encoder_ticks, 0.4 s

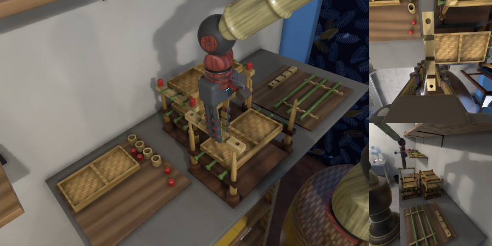R joints -18 -16 30 112 -1 53 18, 406 116 283, 0 -1 -100, 0 -100 1, 25. Torso joints 242. Base. Camera 25 516 811, 60 -44 -67, -66 -74 -10
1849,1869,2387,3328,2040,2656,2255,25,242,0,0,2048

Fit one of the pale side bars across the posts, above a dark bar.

1843,1888,2410,3331,2041,2609,2262,12,242,0,0,2048
